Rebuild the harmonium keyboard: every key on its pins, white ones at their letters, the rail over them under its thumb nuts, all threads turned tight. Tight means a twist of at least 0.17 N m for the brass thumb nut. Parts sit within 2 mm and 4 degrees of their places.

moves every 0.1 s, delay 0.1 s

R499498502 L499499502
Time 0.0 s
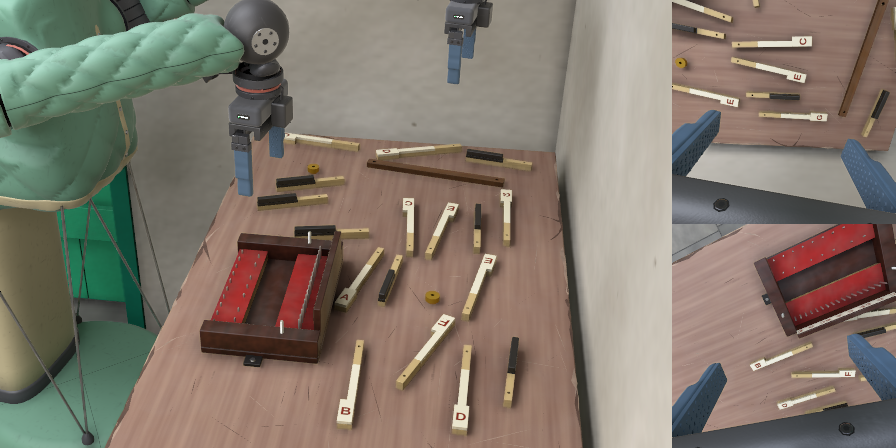C532 R474678563499600500532500595110e352642532 L557677659500600500532500595110e508640775

B500499500
B500495501
L499498501 B501489502
B501483504
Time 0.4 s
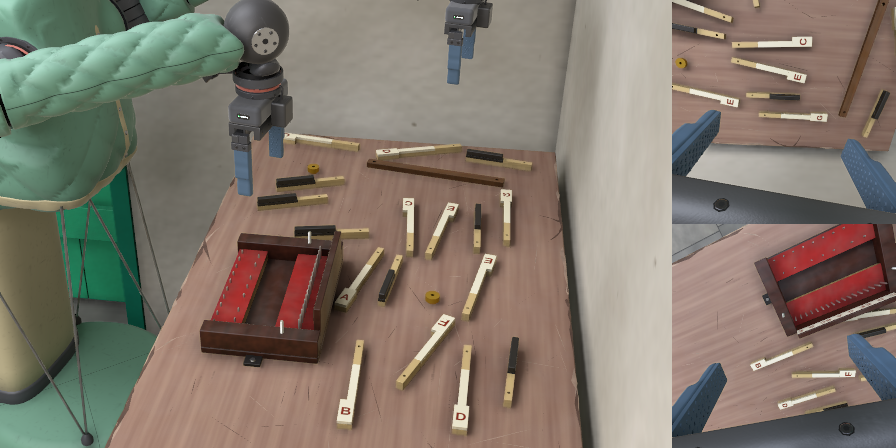C532 R474678562499600500532500595110e352642530 L557677658500600500532500595110e507640773

B501477505
B501472506
R499498501 B502467507
B502463508
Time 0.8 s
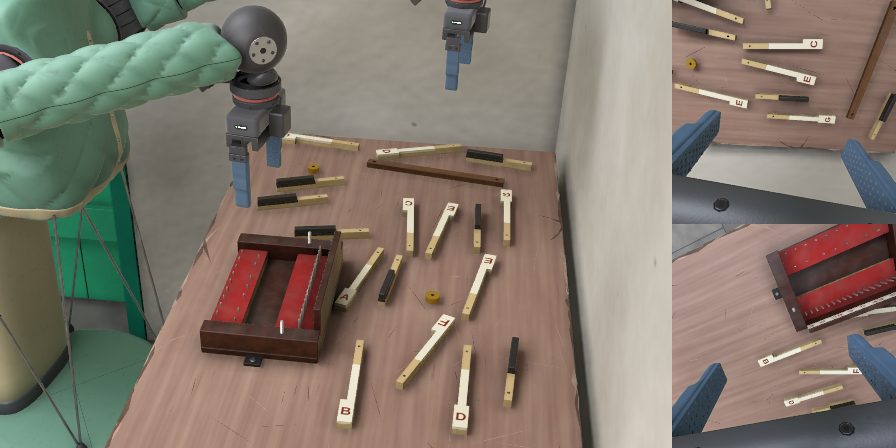C532 R473678553500600500530500595110e352642519 L555677650500600500530500595110e503640765

B502459508
B503454509
B503452510
B503448511
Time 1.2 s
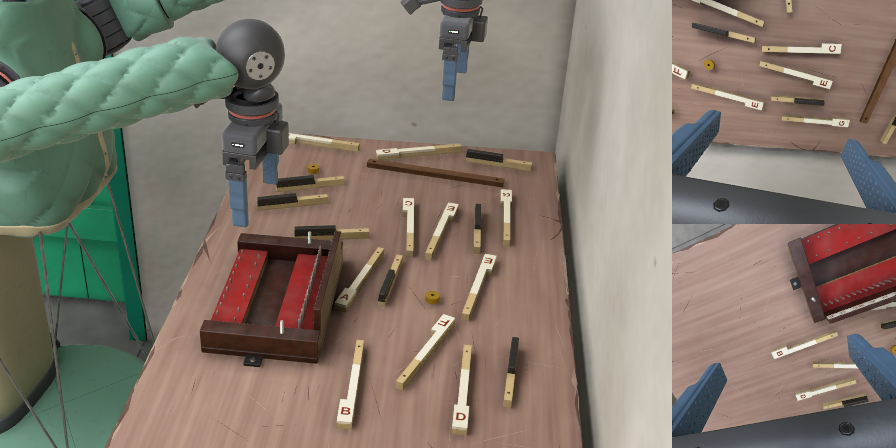C532 R473678539500600500528500596110e353642502 L552677638500600500528500596110e497640751

B503446511
B503443512
B503441512
B504442512
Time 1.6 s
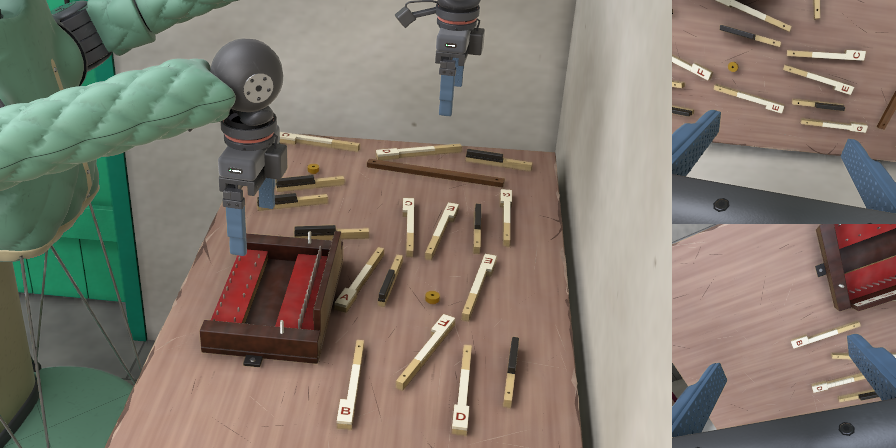C532 R473678521499600500525500597110e354642480 L549677623500600500524500597110e490640735

B504440512
B504440512
B503440512
B503442512
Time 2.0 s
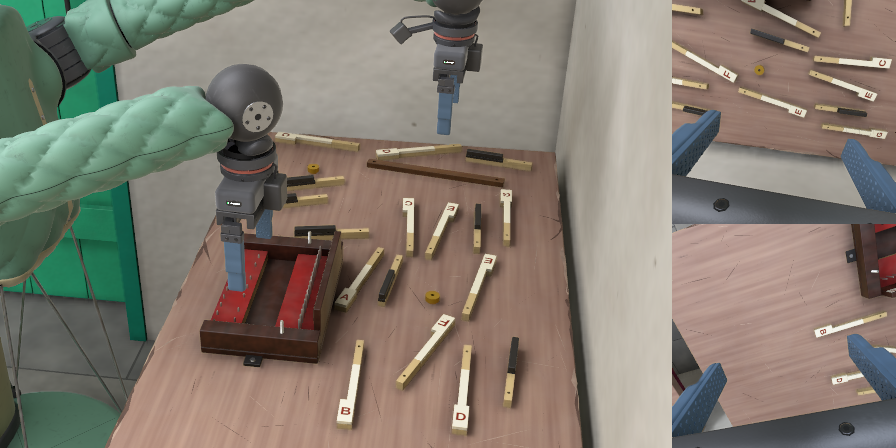C532 R474678502499600500521500598110e357642457 L546677606500600500521500598110e483640716

B503445512
B503448511
B503450510
B503454509
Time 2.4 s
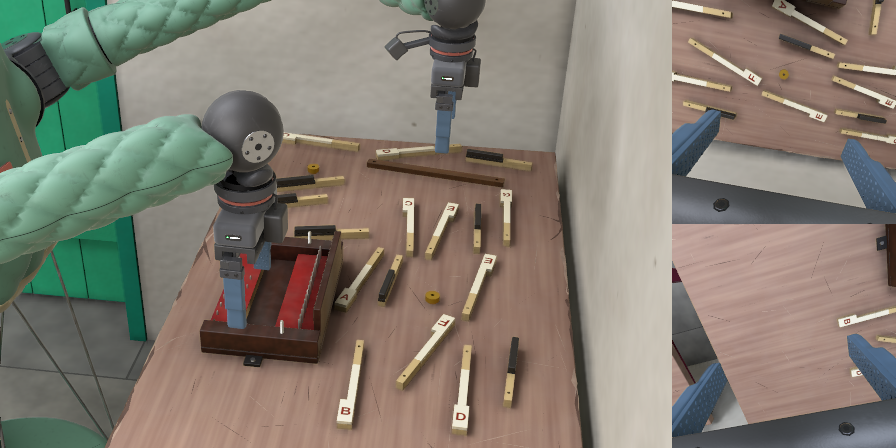C532 R475678485499600500518500598110e360641436 L544677592500600500518500598110e478640699

B503458509
B502461508
B502465507
B502472506
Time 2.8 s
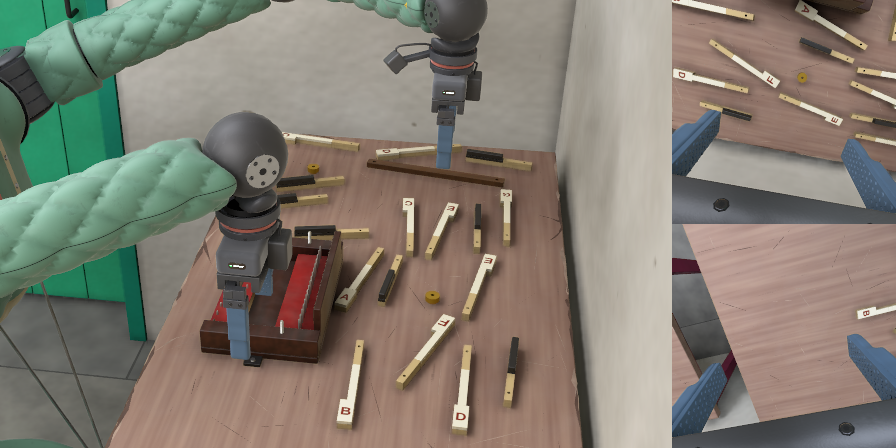C532 R476678472499600500516500599110e362642421 L542677580500600500516500599110e474640687

B501477505
B501482504
B501487503
B500493502
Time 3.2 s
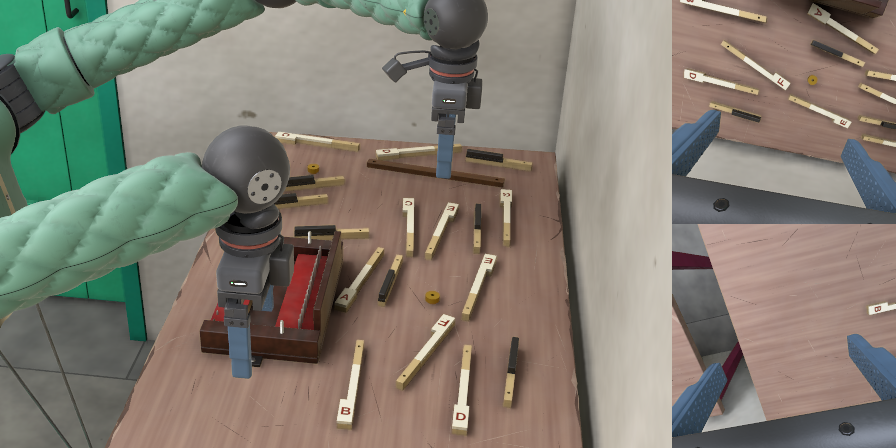C532 R477678467500600500514500599110e364641414 L542677576500600500514500599110e472640681

hold
hold
hold
hold
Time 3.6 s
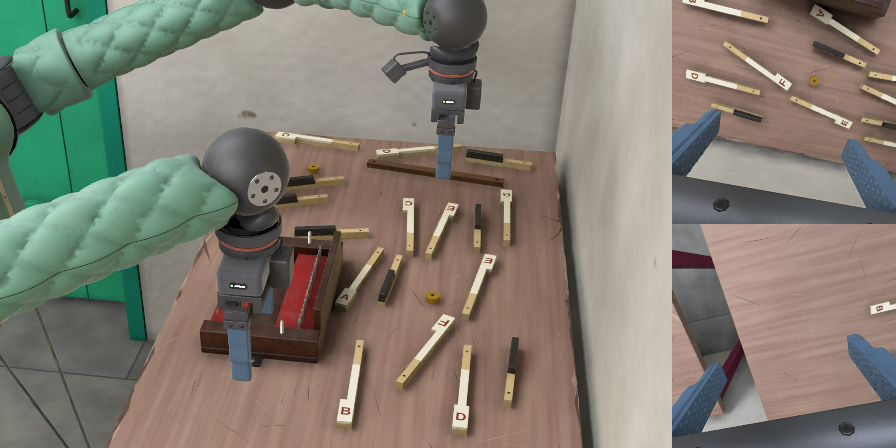C532 R477678467500600500514500599110e363642413 L542677575500600500514500599110e472640680

hold
hold
hold
hold
